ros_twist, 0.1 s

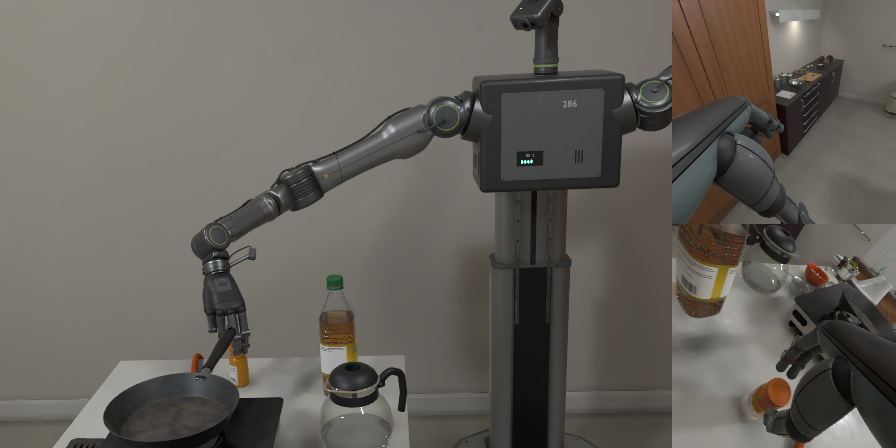R 490 -786 960, 1 0 -100, 92 40 1, 51, tips 18 22 148, 28 90 149, 7 90 149, -12 48 78, -26 46 71. L 434 412 1534, 49 -23 -84, -62 -77 -15, 114, tips 18 13 147, 25 -124 148, 5 -124 149, -15 -125 145, -33 -123 122. Camera 1987 -413 1656, -96 -8 -27, -7 100 -6

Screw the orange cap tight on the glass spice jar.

right_twist: {linear: {x: 0.000, y: -0.005, z: -0.003}, angular: {x: 0.00, y: 0.00, z: 0.00}}
right_gripper: {position: 0.051}
right_thumb: {thumb_x: 0.000, thumb_y: 0.000, thumb_z: 0.000}
right_index: {index_x: 0.000, index_y: 0.000, index_z: 0.000}
right_middle: {middle_x: 0.000, middle_y: 0.000, middle_z: 0.000}
right_ring: {ring_x: 0.000, ring_y: 0.000, ring_z: 0.000}
right_little: {little_x: 0.000, little_y: 0.000, little_z: 0.000}
left_twist: {linear: {x: 0.000, y: 0.000, z: 0.000}, angular: {x: 0.00, y: 0.00, z: 0.00}}
left_gripper: {position: 0.114}
left_thumb: {thumb_x: 0.000, thumb_y: 0.000, thumb_z: 0.000}
left_index: {index_x: 0.000, index_y: 0.000, index_z: 0.000}
left_middle: {middle_x: 0.000, middle_y: 0.000, middle_z: 0.000}
left_ring: {ring_x: 0.000, ring_y: 0.000, ring_z: 0.000}
left_little: {little_x: 0.000, little_y: 0.000, little_z: 0.000}
